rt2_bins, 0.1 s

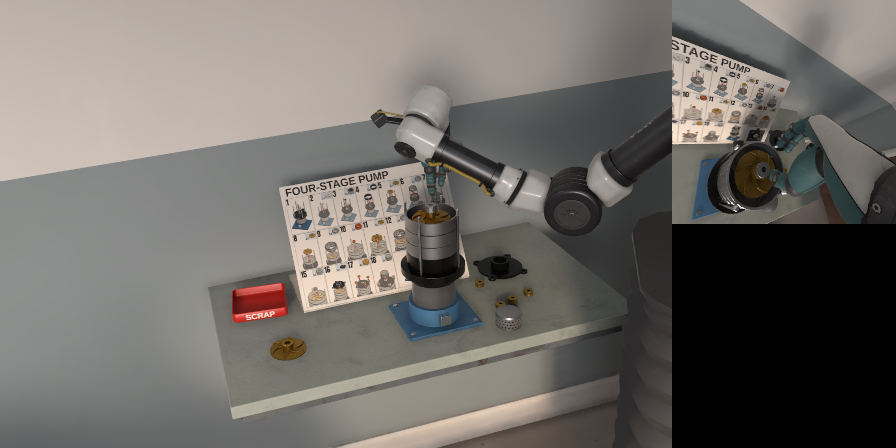R 508 -394 318, 0 0 -100, -3 -100 0, 34, tips 15 22 124, 24 71 126, 6 71 126, -10 40 66, -21 39 59. Base. Camera 259 943 880, 30 -85 -43, -95 -29 -9

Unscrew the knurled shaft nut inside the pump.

0 129 131 126 128 128 127 164 128 128 128 128 128 128 128 128 128 128 128 128 128 128 128 128 128 128
